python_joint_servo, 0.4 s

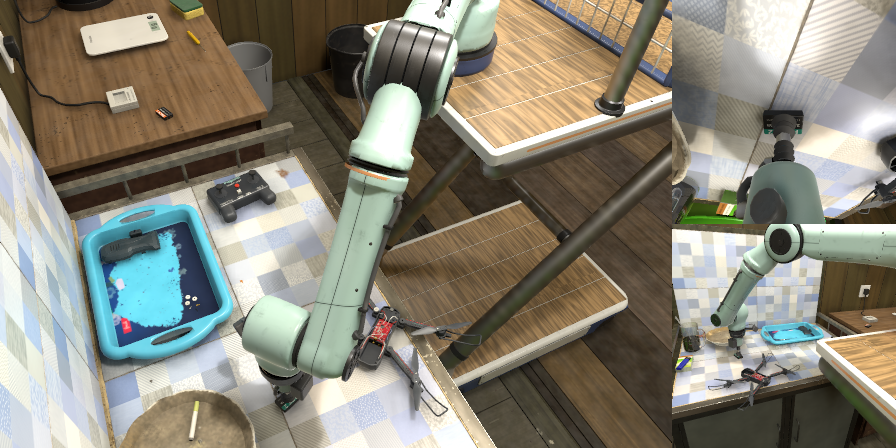R joints -47 82 -5 60 9 38 94, 783 354 711, -1 0 -100, -82 -57 1, 0. Camera 872 731 1533, -28 -61 -74, -91 42 0
arm.servo_j([-0.818, 1.436, -0.091, 1.053, 0.149, 0.663, 1.648])
arm.gripper.move(0.000)

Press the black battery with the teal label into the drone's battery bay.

arm.servo_j([-0.818, 1.445, -0.090, 1.045, 0.148, 0.662, 1.648])
